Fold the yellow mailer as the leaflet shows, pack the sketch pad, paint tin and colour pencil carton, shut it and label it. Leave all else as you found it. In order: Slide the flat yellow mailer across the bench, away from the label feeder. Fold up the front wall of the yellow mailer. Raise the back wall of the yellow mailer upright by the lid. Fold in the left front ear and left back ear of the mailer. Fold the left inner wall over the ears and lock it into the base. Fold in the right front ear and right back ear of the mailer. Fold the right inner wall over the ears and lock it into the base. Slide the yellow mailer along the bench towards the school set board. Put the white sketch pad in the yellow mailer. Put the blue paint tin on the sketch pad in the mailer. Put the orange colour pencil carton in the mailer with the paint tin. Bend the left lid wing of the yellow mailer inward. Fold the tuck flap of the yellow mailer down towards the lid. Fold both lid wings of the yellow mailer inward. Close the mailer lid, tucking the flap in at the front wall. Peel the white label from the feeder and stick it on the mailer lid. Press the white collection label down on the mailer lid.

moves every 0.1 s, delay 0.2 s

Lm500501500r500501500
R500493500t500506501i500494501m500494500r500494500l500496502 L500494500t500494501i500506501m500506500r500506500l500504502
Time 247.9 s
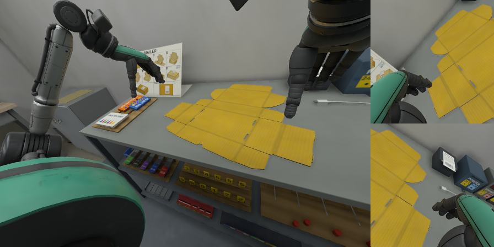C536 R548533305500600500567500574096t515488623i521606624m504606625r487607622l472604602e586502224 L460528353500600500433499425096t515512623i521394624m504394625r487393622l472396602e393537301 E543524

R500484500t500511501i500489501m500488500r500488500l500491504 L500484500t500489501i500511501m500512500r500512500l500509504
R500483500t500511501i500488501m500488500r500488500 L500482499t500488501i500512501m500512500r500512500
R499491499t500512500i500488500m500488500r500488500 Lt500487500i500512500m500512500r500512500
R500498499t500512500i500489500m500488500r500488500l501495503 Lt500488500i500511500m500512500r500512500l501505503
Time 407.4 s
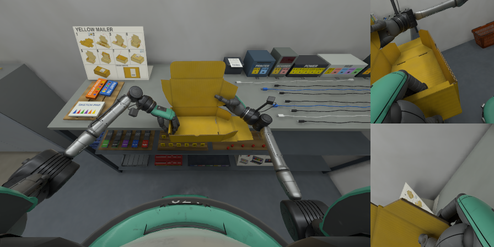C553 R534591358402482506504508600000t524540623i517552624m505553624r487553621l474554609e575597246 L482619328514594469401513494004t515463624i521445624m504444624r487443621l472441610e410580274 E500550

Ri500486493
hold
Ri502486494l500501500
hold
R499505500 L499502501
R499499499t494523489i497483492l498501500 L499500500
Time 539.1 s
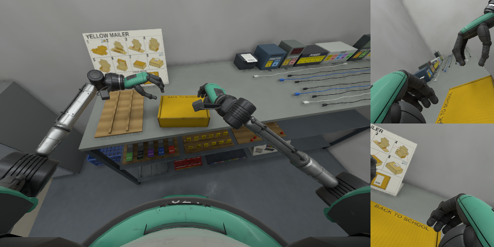C554 R518585347473586544503455589035t516521624i521571625m504571625r487572622l473574609e596582256 L470588359558581505423557470032t515476624i521430625m504429625r488429621l473427609e401575270 E500550

R553502534516511492500t499502500i500499500m500499500e509497488 L528495512504516526500
R553502535516511493500t500503500m500499500 L526496511504515524500t500505501
R553502535516511493500t500508498i500496499m500497499 L517497507502510516500
R553502535516510493500t500501500i501500500m500501500
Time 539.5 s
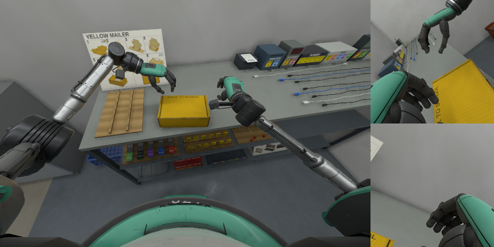C553 R540585361489576564509436577030t515524624i521569625m504569625r487570622l473572609e602578252 L479587364527596500404527493031t515476624i521430625m504430625r488429621l473427609e410563288 E500550

R551505534515510492500t500498500i500501500m500501500e490510498
R550507534515510492500t500496501e485513503
R549515533515511493500e477517506
R545522530513510494500e474517509
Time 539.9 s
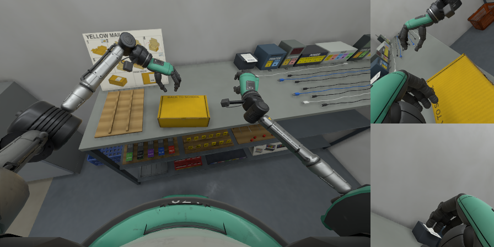C553 R562586376506561579511421560028t515526624i521569625m504569625r487570622l473572609e601581249 L482587365517599500401517499032t515477624i521430625m504430625r488429621l473427609e416558294 E500550

R528518519508506496500
hold
hold
R499498499501500500500
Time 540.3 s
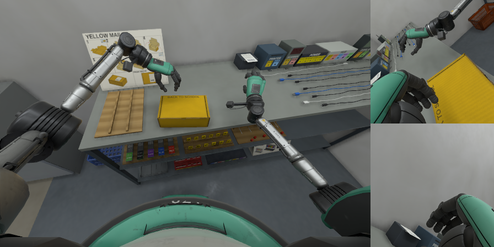C554 R578592386519548586510412547030t515525624i521569625m504569625r487570622l473572609e593586252 L482587365517599500401517499032t515477624i521430625m504430625r488429621l473427609e416558294 E500550

hold
hold
hold
hold
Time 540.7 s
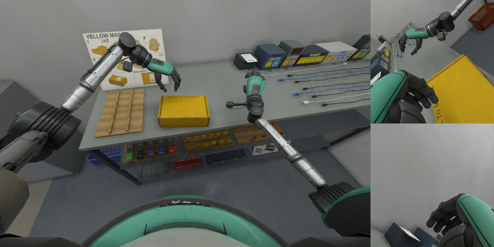C553 R578592386519547586510412546030t515525624i521569625m504569625r487570622l473572609e592586252 L482587365517598500402517499032t515477624i521430625m504430625r488429621l473427609e416558294 E500550

hold
hold
R500499500
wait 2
B500498501
B501493504
B503484508
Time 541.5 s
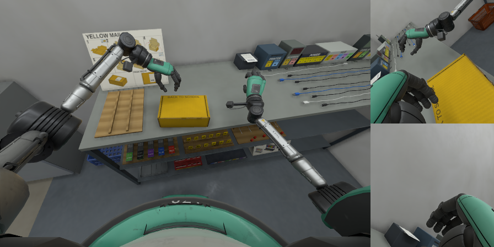C554 R578592386519547586510412546030t515525624i521569625m504569625r487570622l473572609e592586252 L482587365517598500402517499032t515477624i521430625m504430625r488429621l473427609e416558294 E500550

B506474512
B508465516
B509457520
B511451524
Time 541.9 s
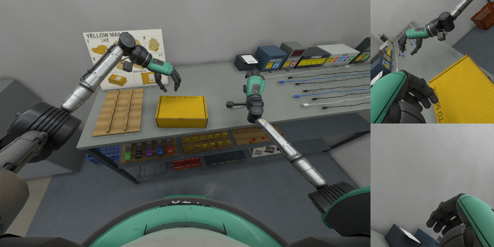C553 R578591386519547586510412546030t515525624i521569625m504569625r487570622l473572609e592586252 L482587365518598500402518499032t515477624i521430625m504430625r488429621l473427609e416558294 E500550

L501499500 B512445528
B514439530
B515434532
B516431534
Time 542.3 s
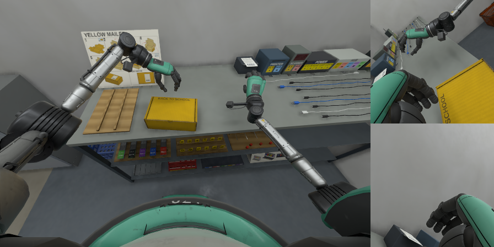C553 R578591386519547586510412546030t515525624i521569625m504569625r487570622l473572609e590586251 L482587365517598500402517499032t515477624i521430625m504430625r488429621l473427609e414558295 E500550

B516429535
B517428535
B517428535
B516430535
